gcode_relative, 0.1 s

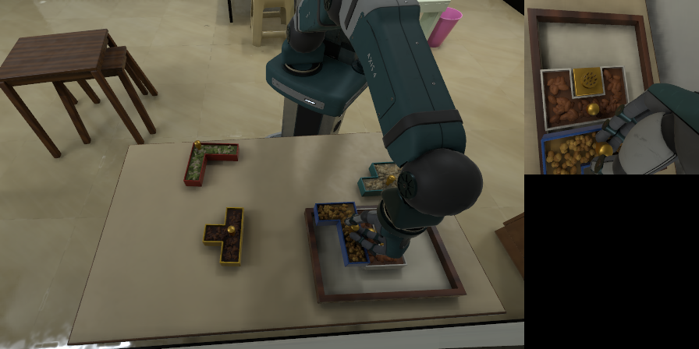R 478 421 874, -7 -60 -80, 9 79 -60, 13, tips 14 28 125, 24 57 126, 6 57 126. Base. Camera 737 400 1346, -42 -36 -83, -64 77 -1

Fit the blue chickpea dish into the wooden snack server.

G91 G1 X1.6 Y-1.3 Z-2.0 A1.0 B-1.2 C0.0 S0.1
